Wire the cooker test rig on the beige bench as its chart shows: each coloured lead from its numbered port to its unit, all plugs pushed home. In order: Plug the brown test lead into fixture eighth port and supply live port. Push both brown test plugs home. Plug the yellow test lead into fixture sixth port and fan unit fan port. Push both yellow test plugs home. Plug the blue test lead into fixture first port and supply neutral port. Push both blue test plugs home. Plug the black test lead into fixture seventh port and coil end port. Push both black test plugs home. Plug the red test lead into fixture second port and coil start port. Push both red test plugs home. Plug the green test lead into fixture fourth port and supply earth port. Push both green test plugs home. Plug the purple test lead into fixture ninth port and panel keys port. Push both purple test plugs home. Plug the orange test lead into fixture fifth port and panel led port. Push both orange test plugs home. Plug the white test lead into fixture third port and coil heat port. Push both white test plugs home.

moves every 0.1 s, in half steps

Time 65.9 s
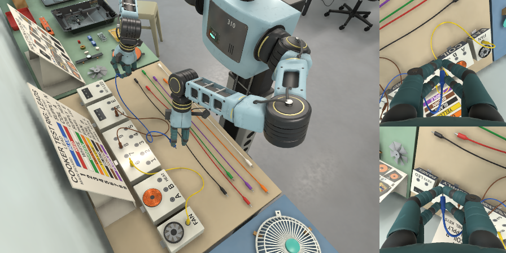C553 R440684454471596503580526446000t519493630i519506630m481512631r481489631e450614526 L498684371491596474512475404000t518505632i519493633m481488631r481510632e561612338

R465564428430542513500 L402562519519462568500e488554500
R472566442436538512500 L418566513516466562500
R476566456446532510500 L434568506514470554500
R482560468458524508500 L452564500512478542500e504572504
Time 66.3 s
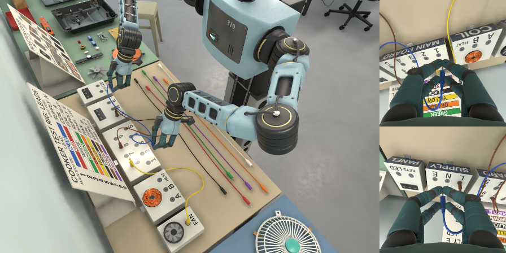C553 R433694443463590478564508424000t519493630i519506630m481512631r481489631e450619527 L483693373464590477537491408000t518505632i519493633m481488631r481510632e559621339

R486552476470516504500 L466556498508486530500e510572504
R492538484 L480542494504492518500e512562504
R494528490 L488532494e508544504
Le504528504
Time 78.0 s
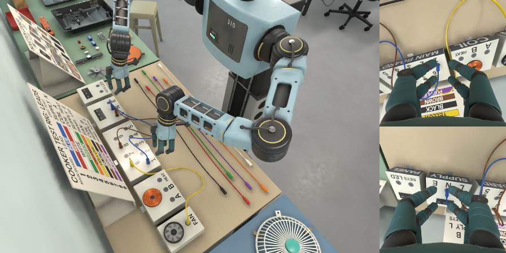C553 R435696446479598496569512429020t519482631i519518631m481518631r481482631e448618521 L487695371487598484531489406020t519518631i519482631m481481631r481518631e559632340

R527452570558454490500 L590456475486542444500
R527462576562452490500 L596466471484544440500
R527474582564450488500e496474474 L598476469484544438500
R527486584564450488500 L598486469484546438500e492476500
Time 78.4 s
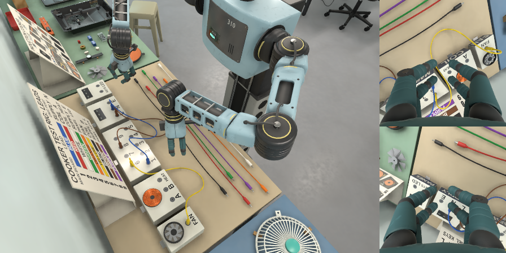C553 R438690458482596522586526456020t519482631i519518631m481518631r481482631e448614519 L502690366512596476502476403020t519518631i519482631m481481631r481518631e560627339

R525496582564450490500 L598496469484546438500e486466502
R525508580564450490500 L596504469484546438500e478450504
R523518578566450490500 L596512469484544436500e468448508
R523528574566452490500 L592520469482544436500e462450514
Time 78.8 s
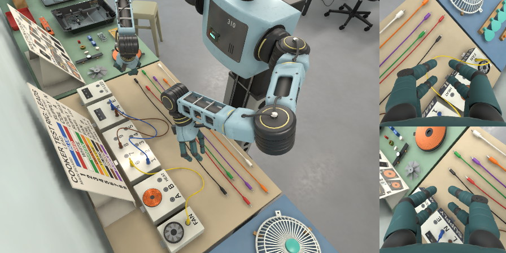C553 R442691471477585548595530491020t519482631i519518631m481518631r481482631e447612515 L518690362535586462469473409020t519518631i519482631m481481631r481518631e558621339

R521538570564452490500 L588530469482544438500e454468518
R520548562564450490500 L586540471482544438500e452494520
R518556554562450490500 L580550473484544438500
R516564546562450490500 L572562475484544440500
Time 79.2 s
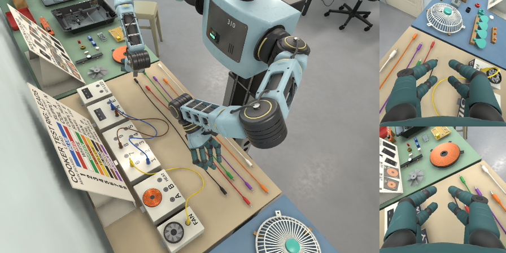C553 R444698481466566567594522526020t519482631i519518631m481518631r481482631e446615505 L531697357550567445440480422020t519518631i519482631m481481631r481518631e551618342

R514570536560454490500 L560570480486544442500
R512572528554456490500 L548574486486542446500
R510568518544464492500 L536572492488534456500
R508562512534470494500 L526568496492526466500
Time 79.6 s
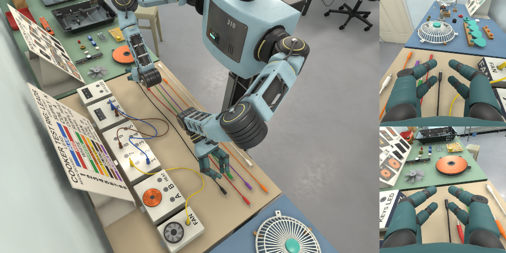C553 R445709486453547574586505551020t519482631i519518631m481518631r481482631e447626492 L539708354553547429422495438020t519518631i519482631m481481631r481518631e542628347

R506552508522480496500 L518558498494518478500
R504542506 L512550498
R504532504 L508536500
R502522502 L504526502
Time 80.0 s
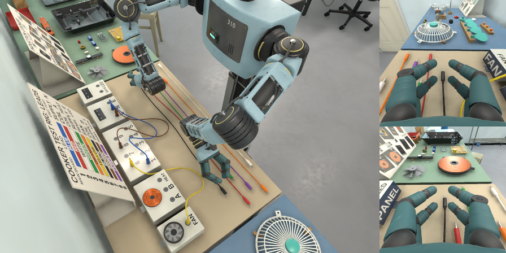C553 R446716487448542575582500557020t519482631i519518631m481518631r481482631e449633486 L540715353552542425418500443020t519518631i519482631m481481631r481518631e539635351

L502514502
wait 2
R502500500
L502500500
hold
R502502502 L500502500
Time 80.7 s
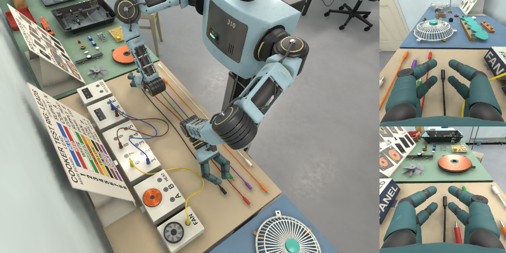C553 R446717486448543574582500557020t519482631i519518631m481518631r481482631e449634486 L540717353552542425418500443020t519518631i519482631m481481631r481518631e539636352

R508516502500502500500 L500516500
R514530502 L498530500500502500500
R512540502 L500540498
R504540504 L502540496
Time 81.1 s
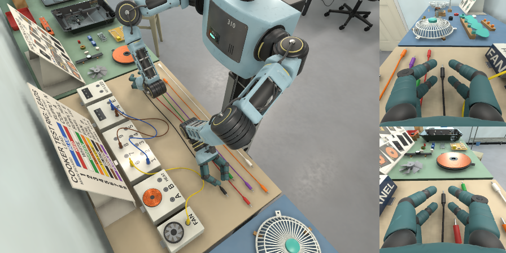C553 R447721487449542575583500556020t519482631i519518631m481518631r481482631e450637485 L540721353552542425418500443020t519518631i519482631m481481631r481518631e538639353

R498532510 L508532492
R492522516 L512520486
R490512520 L516512482
R486506522 L516508480
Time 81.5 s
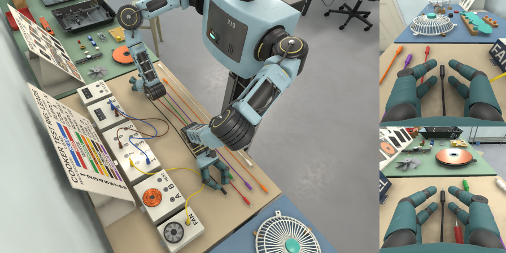C553 R446725489449542575583500556020t519482631i519518631m481518631r481482631e451640485 L541725351551542425417500444020t519518631i519482631m481481631r481518631e539641354

R486504524 L516504480
R486502522 L516502480
R490502518
Rm500501500 L506500492
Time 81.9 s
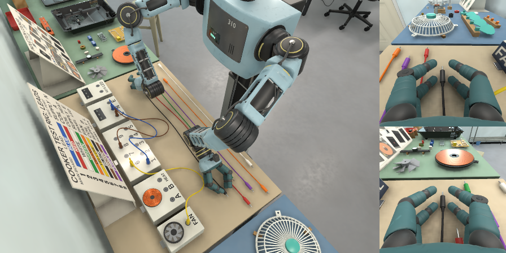C553 R444725492449542575583500556020t519482631i519518631m481517631r481482631e450639487 L544725348551542425417500444020t519518631i519482631m481482631r481518631e540640352

Rr500499500
hold
hold
Rm500502501 Lm500501501
Rt500504500i500495500m500497501r500504500 Lt500496500i500505500m500504500r500496500
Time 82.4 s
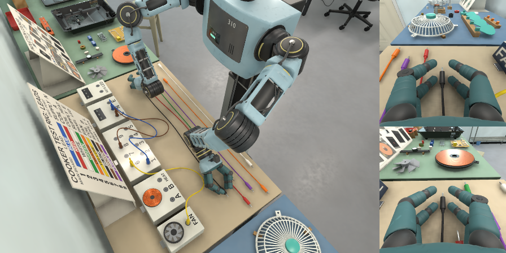C553 R444725492449542575583500556020t519482631i519518631m481517631r481482631e450639488 L544725347551542425417500444020t519518631i519482631m481482631r481518631e541640352

hold
Rt500504500i500495500m500496500 Lt500496500i500505500m500505500r500496500
Rt500505500i500495500m500495500r500504500 Lt500495500i500505500m500505500r500496500
Ri500495500m500494500r500504500 Li500505500m500505500r500496500
